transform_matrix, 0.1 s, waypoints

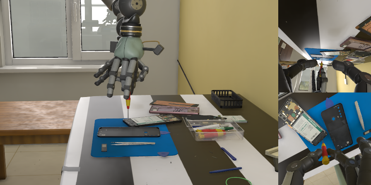R 342 50 806, -5 -8 -100, -37 -92 9, 5, tips 0 -13 144, 23 78 145, 0 11 146, -23 78 145. L 348 263 786, 0 -71 -70, 100 0 0, 29, tips 0 25 129, 23 -102 129, 0 -22 131, -23 -103 129. Base. Camera 307 -1061 1051, 6 97 -22, 100 -6 0
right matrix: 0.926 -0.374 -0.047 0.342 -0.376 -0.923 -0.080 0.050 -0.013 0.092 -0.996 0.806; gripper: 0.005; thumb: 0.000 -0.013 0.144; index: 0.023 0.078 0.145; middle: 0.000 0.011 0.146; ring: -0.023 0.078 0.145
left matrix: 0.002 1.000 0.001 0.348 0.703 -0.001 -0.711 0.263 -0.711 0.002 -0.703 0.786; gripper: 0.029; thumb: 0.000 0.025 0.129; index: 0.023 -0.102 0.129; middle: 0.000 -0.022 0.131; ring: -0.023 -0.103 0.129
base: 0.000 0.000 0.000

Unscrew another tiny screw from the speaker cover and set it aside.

right matrix: 0.621 -0.780 -0.073 0.342 -0.784 -0.619 -0.047 0.050 -0.008 0.086 -0.996 0.806; gripper: 0.000; thumb: 0.000 0.006 0.135; middle: 0.000 -0.019 0.130
left matrix: 0.003 1.000 0.000 0.348 0.706 -0.002 -0.708 0.264 -0.708 0.002 -0.706 0.786; gripper: 0.030; middle: 0.000 -0.022 0.130; ring: -0.023 -0.102 0.130
base: 0.000 -0.001 0.000
